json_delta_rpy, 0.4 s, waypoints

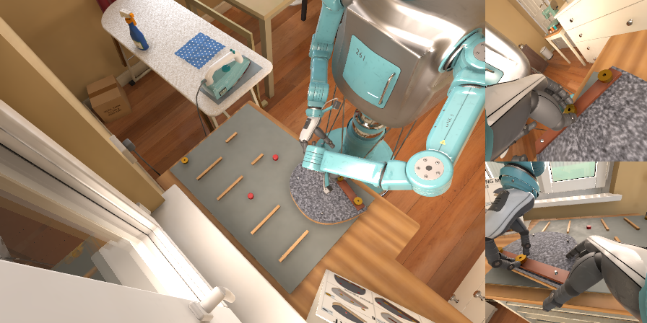R 363 60 56, -1 72 -70, 100 -3 -4, 67, tips 15 -12 123, 16 96 126, 6 44 75. L 372 176 67, 0 0 -100, 98 -20 0, 18, tips 15 -31 123, 24 -64 125, 6 -64 125. Base. Camera 795 418 1043, -17 -45 -88, -83 55 -12

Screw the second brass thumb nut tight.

{"right": {"position": {"x": -2.4, "y": 0.5, "z": -7.3}, "rotation": {"roll": -0.4, "pitch": 1.7, "yaw": 0.2}, "grip": 0.68, "thumb": {"thumb_x": -0.3, "thumb_y": 0.3, "thumb_z": -0.1}, "index": {"index_x": -3.2, "index_y": -3.3, "index_z": 0.2}, "middle": {"middle_x": -0.3, "middle_y": -0.3, "middle_z": 0.7}}, "left": {"position": {"x": -1.1, "y": -1.8, "z": 0.8}, "rotation": {"roll": 0.2, "pitch": 0.3, "yaw": -5.9}, "grip": 0.03, "thumb": {"thumb_x": -4.1, "thumb_y": -26.0, "thumb_z": -11.0}, "index": {"index_x": -1.9, "index_y": 11.0, "index_z": -3.7}, "middle": {"middle_x": -0.2, "middle_y": 13.4, "middle_z": -5.5}}, "base": {"forward": 0.1, "left": -0.2, "turn_left": 0.0}}
